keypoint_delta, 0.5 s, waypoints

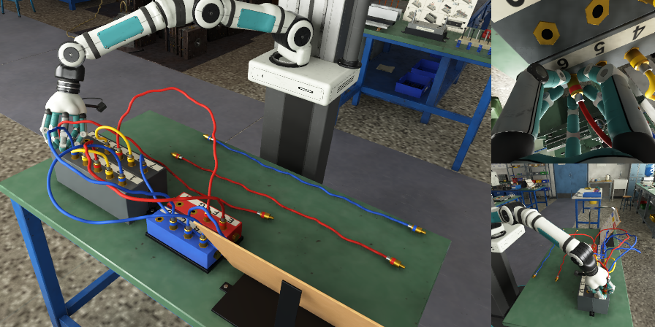R -476 667 1008, -10 90 -42, -28 -43 -86, 28, tips 0 -20 145, 22 -7 147, 14 20 147, -13 18 147, -22 -7 147. Base. Camera 798, 4 57 82, 100 -6 0

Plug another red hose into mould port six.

R501498500499498497501502505t500499503i496501500m497496499r502496500l504501500 B500500500
